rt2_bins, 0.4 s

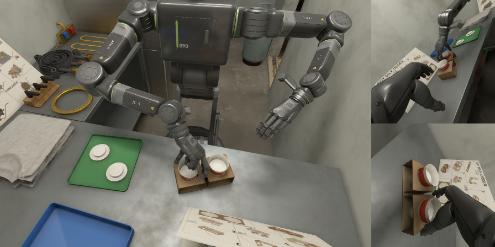R 487 44 83, 38 -13 -92, 34 94 0, 96, tips 15 -10 124, 24 103 125, 7 103 125, -10 41 62, -21 39 58. L 329 309 153, 29 -28 -91, -65 64 -41, 89, tips 15 5 124, 21 -99 125, 4 -99 125, -13 -99 122, -27 -96 106. Base. Camera 851 85 763, -64 -10 -76, -15 99 0

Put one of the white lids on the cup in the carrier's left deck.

0 128 128 133 128 128 128 0 128 128 128 128 128 128 128 128 128 128 128 130 128 128 129 128 128 128 128 128 128 18 128 128 128 128 128 128 128 128 128 128 128 128 128 128 128 128 128 128
